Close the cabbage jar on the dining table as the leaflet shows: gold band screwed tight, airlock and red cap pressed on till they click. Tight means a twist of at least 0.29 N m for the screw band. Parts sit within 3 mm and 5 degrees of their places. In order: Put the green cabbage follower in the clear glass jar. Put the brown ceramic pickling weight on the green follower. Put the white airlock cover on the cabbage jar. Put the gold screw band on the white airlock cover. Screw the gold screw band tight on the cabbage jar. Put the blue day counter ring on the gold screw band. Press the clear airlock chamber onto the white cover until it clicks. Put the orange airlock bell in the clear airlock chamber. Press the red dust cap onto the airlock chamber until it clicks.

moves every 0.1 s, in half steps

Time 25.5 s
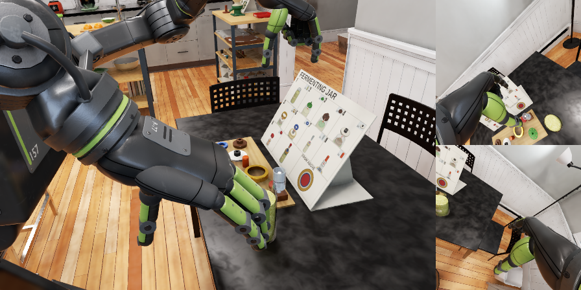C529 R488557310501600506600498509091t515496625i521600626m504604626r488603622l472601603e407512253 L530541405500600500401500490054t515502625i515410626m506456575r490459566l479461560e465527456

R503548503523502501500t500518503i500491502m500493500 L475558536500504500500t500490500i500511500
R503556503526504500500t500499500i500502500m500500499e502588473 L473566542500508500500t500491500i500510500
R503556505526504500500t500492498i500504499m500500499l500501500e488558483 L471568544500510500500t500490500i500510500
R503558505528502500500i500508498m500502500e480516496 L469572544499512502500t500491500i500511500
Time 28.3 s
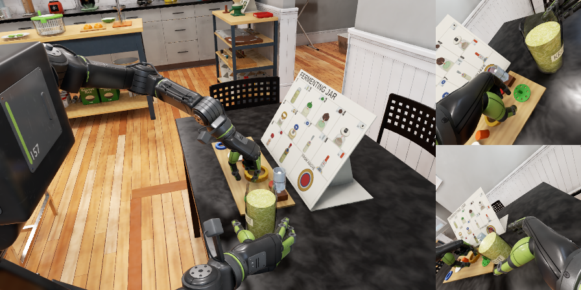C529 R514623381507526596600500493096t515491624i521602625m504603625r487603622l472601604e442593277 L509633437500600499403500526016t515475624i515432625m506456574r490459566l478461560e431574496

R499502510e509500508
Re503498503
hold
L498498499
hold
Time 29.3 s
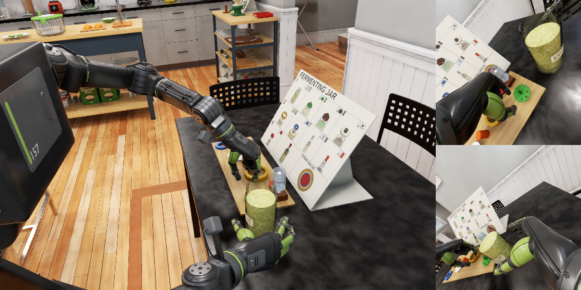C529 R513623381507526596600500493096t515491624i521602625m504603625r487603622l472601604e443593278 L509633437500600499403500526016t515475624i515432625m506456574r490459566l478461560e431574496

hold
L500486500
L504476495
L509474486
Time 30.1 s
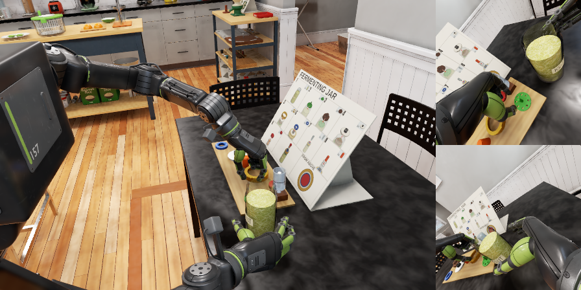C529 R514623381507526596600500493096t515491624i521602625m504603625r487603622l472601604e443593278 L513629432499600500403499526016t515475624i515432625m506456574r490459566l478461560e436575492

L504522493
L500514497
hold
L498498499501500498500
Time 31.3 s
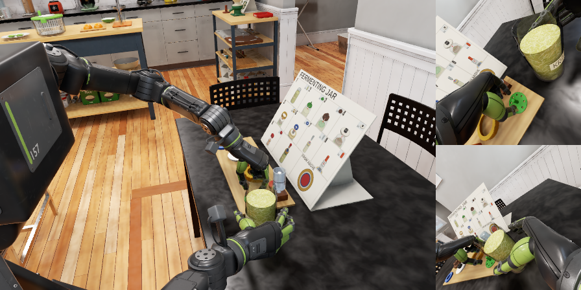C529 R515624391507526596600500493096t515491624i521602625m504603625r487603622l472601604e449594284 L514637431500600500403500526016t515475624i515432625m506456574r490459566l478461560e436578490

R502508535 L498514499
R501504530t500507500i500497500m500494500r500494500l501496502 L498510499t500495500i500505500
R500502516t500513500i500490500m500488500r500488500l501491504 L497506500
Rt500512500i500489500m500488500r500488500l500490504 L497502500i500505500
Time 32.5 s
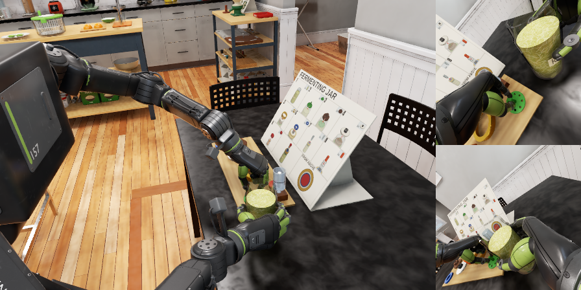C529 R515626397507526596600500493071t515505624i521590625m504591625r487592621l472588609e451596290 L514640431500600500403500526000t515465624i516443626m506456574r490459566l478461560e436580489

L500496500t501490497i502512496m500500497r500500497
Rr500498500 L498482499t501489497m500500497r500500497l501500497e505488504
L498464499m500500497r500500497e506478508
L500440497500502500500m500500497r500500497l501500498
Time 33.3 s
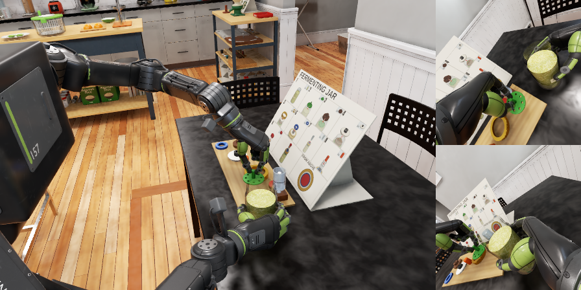C529 R516626397507526596600500492070t515505624i521590626m504591625r487591622l472587609e451596290 L514618428501600500405501530000t514465624i516445625m506456567r490460560l479460554e439570492

L500402450499508502500m500500497r500499497l500499498
L500412438500508503500e547464469
L499424426502508501500e552466460
L500446419500506500500t503489496m500499498r500499499l500499499
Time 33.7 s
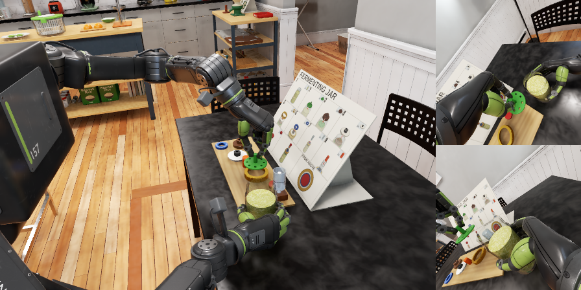C529 R516626397507526596600500492070t515505624i521590626m504591625r487591622l472587609e451596290 L514599415500600500407500536000t514465624i516445625m507456564r490459557l478459552e448563486

L499468416500506500500
L500490425500506500500
L500510440
L499524460
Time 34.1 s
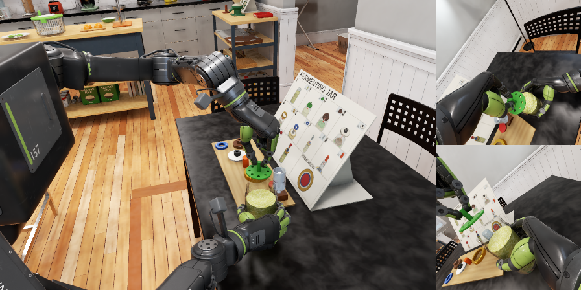C529 R516626397507526596600500492070t515505624i521590626m504591625r487591622l472587609e451596290 L515597399499600500408499540000t515465624i516445625m507455563r490458556l478459551e456562475

L498528480
L496518492
hold
hold
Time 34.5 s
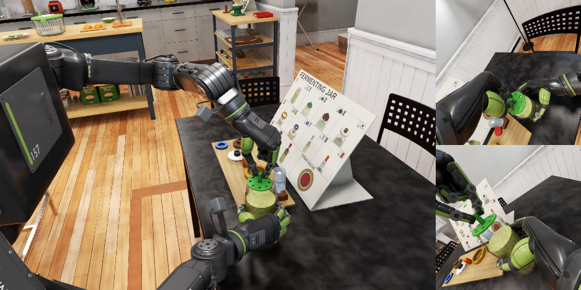C529 R516626397507526596600500492070t515505624i521590626m504591625r487591622l472587609e451596290 L515601397500600500408500539000t515465624i516445625m507455563r490458556l478459551e457565473

hold
L499498502500500497500
L499500504498500496500
L499504507497500495500
L499504510497500495500
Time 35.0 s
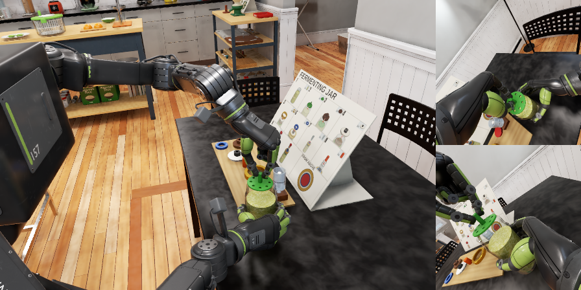C529 R516626397507526596600500492070t515505624i521590626m504591625r487591622l472587609e451596290 L515601397502600499408503540000t515465624i516445625m507455563r490458556l478459551e456566474

L499506507497500495500
L500506503
L499508502
L497510500
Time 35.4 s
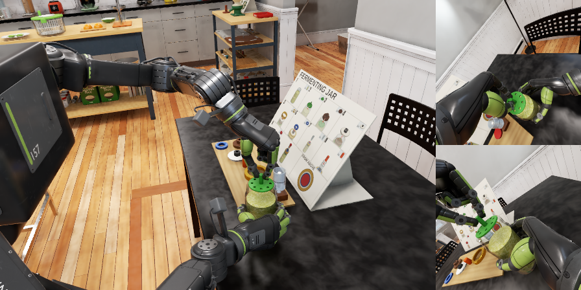C529 R516626397507526596600500492070t515505624i521590626m504591625r487591622l472587609e451596290 L515603398505600497408505539000t515465624i516445625m507455563r490458556l478459551e454567476

L498510499
L498508499
L497508500
L497508500
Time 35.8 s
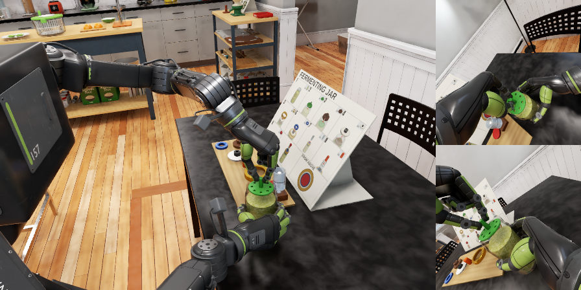C529 R516626397507526596600500492070t515505624i521590626m504591625r487591622l472587609e451596290 L515606398504600497408505539000t515465624i516445625m507455563r490458556l478459551e454569476

L498510499
L498510499
L497508500
L497508500
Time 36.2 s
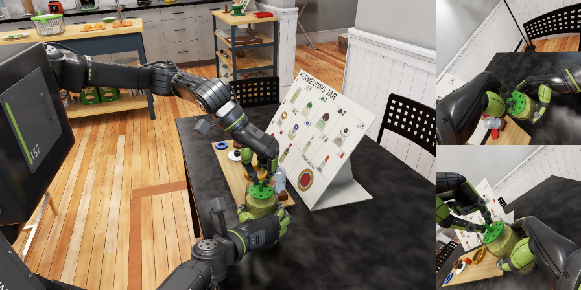C529 R516626397507526596600500492070t515505624i521590626m504591625r487591622l472587609e451596290 L515608398504600497408505540000t515465624i516445625m507455563r490458556l478459551e454570475

L499510502e500498500
L500510500
L500506500
L497510500
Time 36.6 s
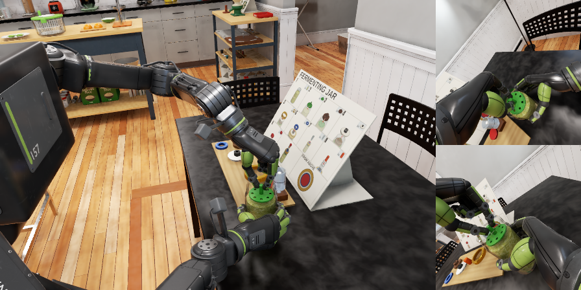C529 R516626397507526596600500492070t515505624i521590626m504591625r487591622l472587609e451596290 L516611398504600497408505539000t515465624i516445625m507455563r490458556l478459551e453570475

L497508500
L497508500
L498506499
L498506499
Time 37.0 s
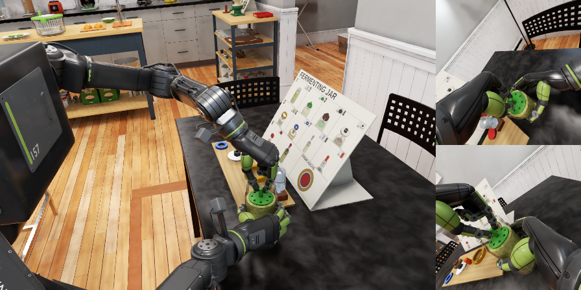C529 R516626397507526596600500492070t515505624i521590626m504591625r487591622l472587609e451596290 L515613398504600497408505539000t515465624i516445625m507455563r490458556l478459551e453571475

hold
L497498500
hold
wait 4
L497498500500498500500t501491498r500499499
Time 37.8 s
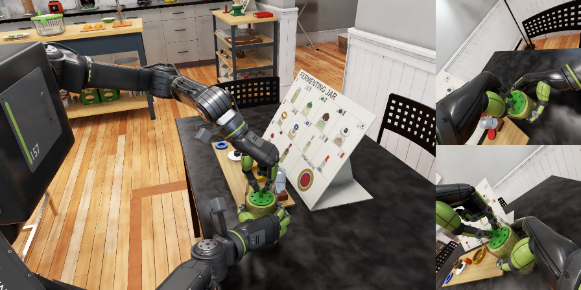C529 R516626397507526596600500492071t515505624i521590626m504591625r487591622l472587609e451596290 L515613398504600497408505539000t515465624i516445625m507455563r490458556l478459551e453571475

L497498500500496500500t501496499i501504499
Lt500501500i500499500r500501500
L498496499500498500500t500502500i499497500r500501501
L498484499500500500500t500503500i499497500
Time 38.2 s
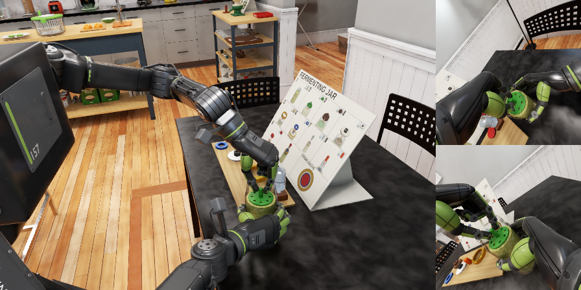C529 R516626397507526596600500492071t515505624i521590626m504591625r487591622l472587609e451596290 L515612398504600497407505537003t515467624i516443625m507455563r490458557l478459551e453571475

L499468502501504498500
L499452504t501501500i500497500m500500501r500500501l500500501
L498446509t500503500i499493500m500501505r500501502
L497454529500498500500t500513500i499484500m500501504r500501506l501502505
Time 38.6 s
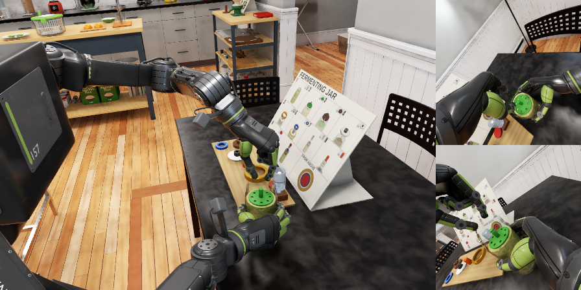C529 R516626397507526596600500492071t515505624i521590626m504591625r487591622l472587609e451596290 L515603399505600497408506539008t515470624i515437626m507456566r490459558l478459552e454567476

L496466551500496503500m500501507l500501503
L494480576500494503500m500500504l501502504
L493490593500492500500t500504500m500500506r500500502l501501503
Rt501513500i499495500r501498500 L491502602502492501500r500500502e447490560
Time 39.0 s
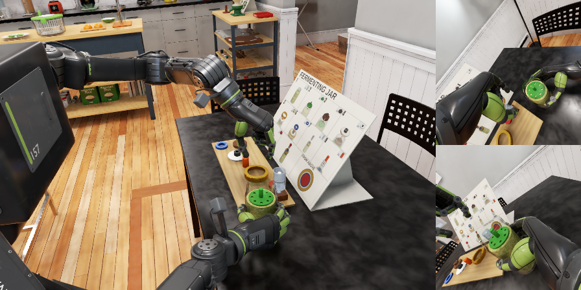C529 R516626397507526596600500492070t515505624i521590626m504591625r487591622l472587609e451596290 L514600417504600498406505534026t515481624i515425626m507456572r490459564l479461558e447565486

L491506604500492503500r500500502l500500502e444486558
L492512603500490503500r500500502e442488554
L494514601502490501500l500500501
L495518600502492501500
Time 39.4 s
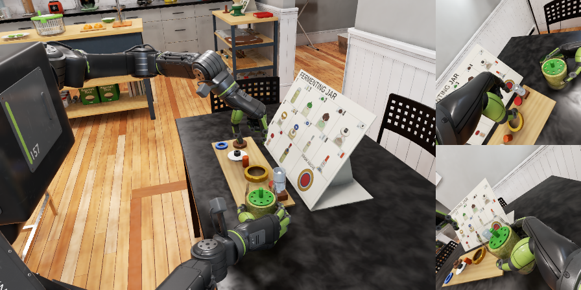C529 R516626397507526596600500492071t515505624i521590626m504591625r488591622l472587609e451596290 L513602439503600499404503528026t515482624i515425626m507456574r490459566l479461559e435562498

L493518599502492501500
L492522600502492501500
L493522599500490500500
L493526599502490501500
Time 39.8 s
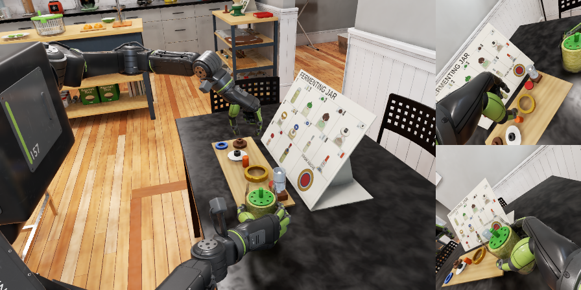C529 R516626397507526596600500492071t515505624i521590626m504591625r488591622l472587609e451596290 L512608461502600499402502521026t515482624i515425626m507456574r490459566l479461559e423561505

L493528599502492501500
L493528599502492501500
L492530594502490501500
L493534596502490501500e477492509
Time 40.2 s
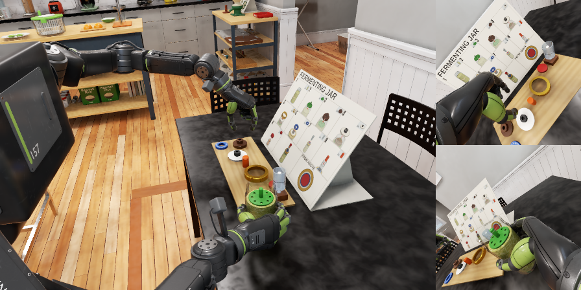C529 R516626397507526596600500492071t515505624i521590626m504591625r488591622l472587609e451596290 L510615483501600500401501515026t515482624i515425626m507456574r490459566l479461559e415560508

L493536593500492500500
L493538593500492500500
L491546589502494501500
L493548577
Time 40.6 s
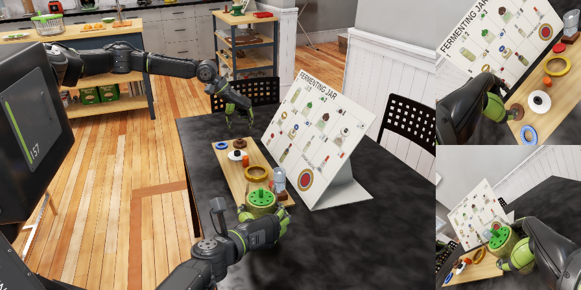C529 R516626397507526596600500492071t515505624i520590626m504591625r488591622l472587609e451596290 L509624503500600500401500510026t515482624i515425626m507456574r490459566l479461559e412560509

L496548561
L496542539
L496530517
L498514506
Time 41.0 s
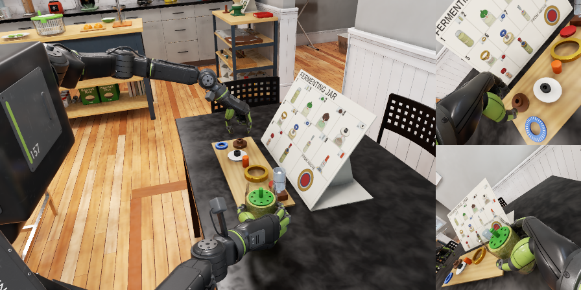C529 R516626397507526596600500492071t515505624i520590626m504591625r488591622l472587609e451596290 L508633511500600500401500510026t515482624i515425626m507456574r490459566l479461559e413564508

hold
hold
hold
L498498499500498500500
L498500499
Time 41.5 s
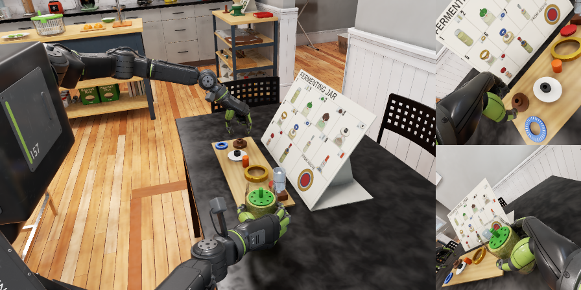C529 R516626397507526596600500492071t515505624i521590626m504591625r488591622l472587609e451596290 L508633511500600500400500510026t515482624i515425626m507456574r490459566l479461559e413564508

L498510493
L498522490
L498528493
L497528497t500494500i500507500
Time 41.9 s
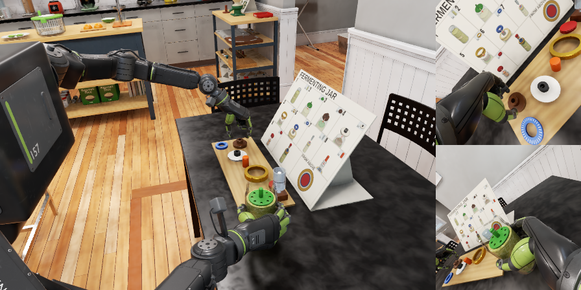C529 R516626397507526596600500492071t515505624i521590626m504591625r488591622l472587609e451596290 L508638510500600500400500510026t515482624i515425626m507456574r490459566l479461559e414566507

L497516497t500488500i500513500
L498506499t500489500i501512500
Lt500491500
Lt500501500i500503499
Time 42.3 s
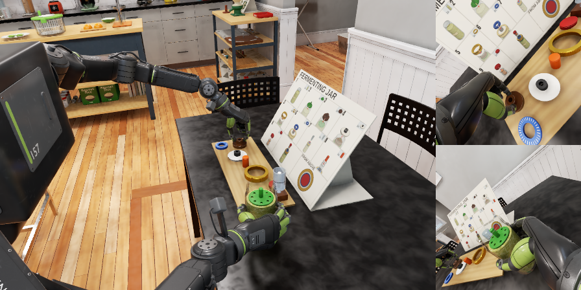C529 R516626397507526596600500492071t515505624i520590626m504591625r488591622l472587609e451596290 L508640510500600500400500509011t515472625i515436626m507456574r490459566l479461559e414567507

Lt501496498i501507497m500500498r500500498l500499499
Lt501491497i502512496m500500497r500500497l501500497
Lm500500497l501500497
Ri500494500r499498500 Lt501488497i502511497m500500497r500500497l501500497
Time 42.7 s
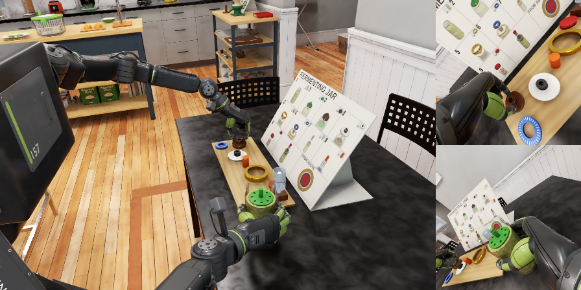C529 R516626397507526596600500492071t515505624i521590626m504591625r488591622l472587609e451596290 L508641510500600500400500510010t515472624i516438625m507456571r490459563l479461556e414568507

Li501511497m500500497r500500497
Lm500500497l500500498
L498496496m500500497r500500497l500500498
L498494496
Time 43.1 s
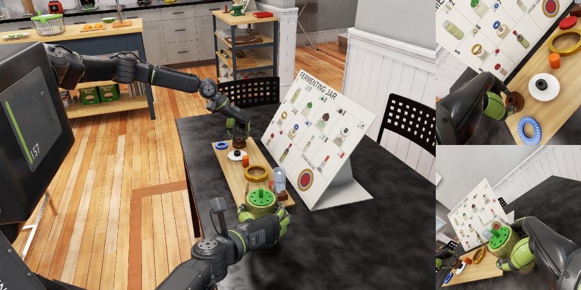C529 R516626397507526596600500493070t515505624i521590625m504591625r487591621l472587609e451596290 L508640510500600500400500509010t515472624i515438625m507456568r491460560l479461554e414567507

Lm500500497r499499497l500499498
hold
Lm500500497
Lm500499498r500499499l500499499
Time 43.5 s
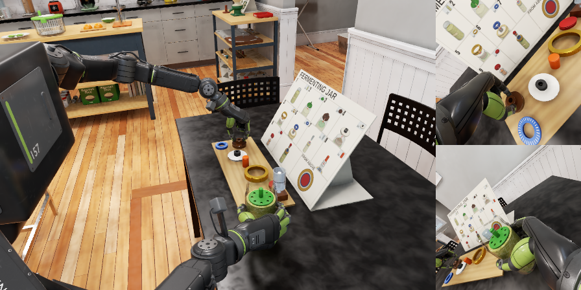C529 R516626397507526596600500493070t515505624i521590625m504591625r487591621l472587609e451596290 L508640509500600500400500510010t515472624i515438625m507456564r490459557l479460552e414567507

L498488499
L498474496
L500458484r500499499l500499499
L501444464500502500500
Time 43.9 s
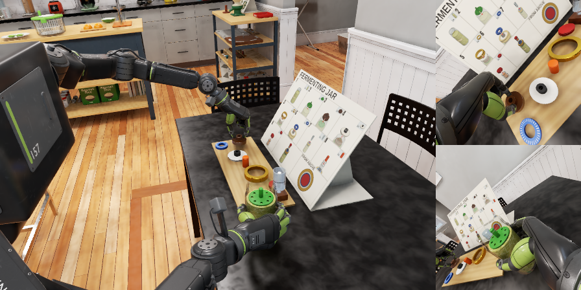C529 R516626397507526596600500493070t515505624i521590625m504591625r487591621l472587609e451596290 L508634507500600500400500510011t515472624i515438625m507455563r490458556l478458551e413565508

L502436442500504500500
L503436422500506500500e501476506
L503440412500508500500e506480502
L503446409500510500500
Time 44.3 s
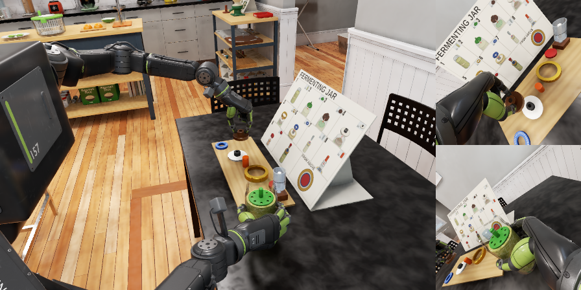C529 R516626397507526596600500493070t515505624i521590625m504591625r487591621l472587609e451596290 L509623493500600500401500514011t515472624i515438625m507455563r490457556l478458551e412561509

L504450404500510500500
L504452402500510500500
L504454402499510502500
L504456402497510500500
